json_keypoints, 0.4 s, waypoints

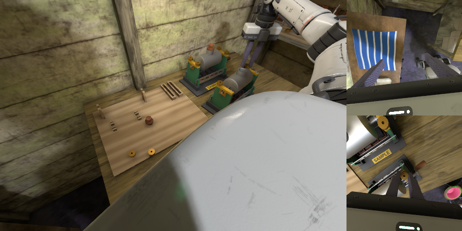R 306 -744 162, 0 0 -100, -77 -64 0, 25. L 466 398 295, 0 0 -100, 0 -100 0, 128. Base. Head -46 50. Camera 123 -56 527, 45 -46 -77, -72 -70 0
{"right": {"points": [306.1, -744.4, 282.3, 322.9, -729.6, 162.3, 288.7, -758.1, 162.2]}, "left": {"points": [465.7, 397.5, 415.2, 465.8, 323.6, 295.2, 465.7, 471.6, 295.3]}, "base": [0.0, 0.0, 0.000], "head": [-0.802, 0.874]}

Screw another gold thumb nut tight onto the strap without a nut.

{"right": {"points": [306.2, -744.1, 283.2, 326.7, -747.7, 163.2, 285.9, -739.8, 163.2]}, "left": {"points": [466.1, 397.5, 415.2, 466.2, 323.5, 295.2, 466.1, 471.5, 295.3]}}
